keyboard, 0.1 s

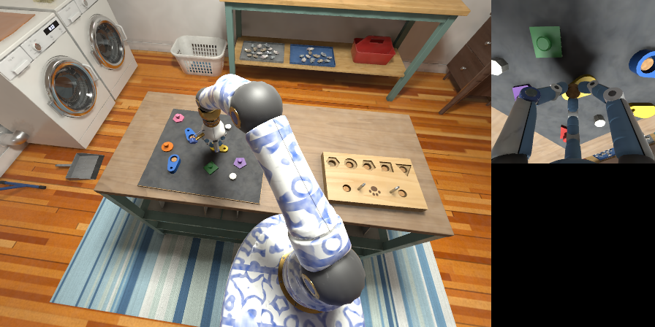R -124 711 520, -2 100 1, -23 -2 97, 19, tips 0 -18 146, 15 9 147, -15 8 146. Base. Camera 777, 0 85 52, 100 0 0

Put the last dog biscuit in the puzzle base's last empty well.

> d23 r1 s3 q1 x15
